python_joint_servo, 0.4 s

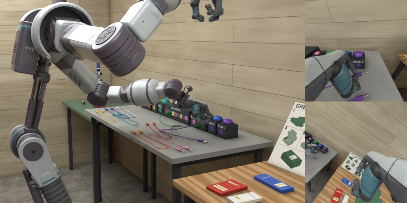R joints 8 82 50 120 88 -99 24, 453 -525 592, 0 0 -100, 100 0 0, 10, tips 24 37 133, 26 80 135, 9 54 93. L joints 55 20 -57 91 14 -66 87, 778 -67 85, 15 -44 -88, -94 -34 1, 0, tips 25 -44 133, 27 -72 134, 9 -56 78. Torso joints 541. Base. Camera -356 -1677 553, 45 88 -17, 89 -46 -1
right.servo_j([0.131, 1.428, 0.869, 2.089, 1.539, -1.725, 0.413])
right.gripper.move(0.010)
right.move_thumb(0.024, 0.037, 0.133)
right.move_index(0.026, 0.080, 0.135)
right.move_middle(0.009, 0.054, 0.093)
left.servo_j([0.957, 0.352, -0.990, 1.596, 0.253, -1.154, 1.517])
left.gripper.move(0.000)
left.move_thumb(0.025, -0.044, 0.133)
left.move_index(0.027, -0.072, 0.134)
left.move_middle(0.009, -0.056, 0.078)
torso.move(0.541)
base.move(0.000, 0.000, 0.000)

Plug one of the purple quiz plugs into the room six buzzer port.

right.servo_j([0.130, 1.428, 0.868, 2.089, 1.539, -1.724, 0.414])
left.servo_j([0.938, 0.263, -0.946, 1.540, 0.167, -1.330, 1.707])
left.move_thumb(0.025, -0.049, 0.132)
left.move_index(0.028, -0.067, 0.132)
left.move_middle(0.009, -0.055, 0.079)
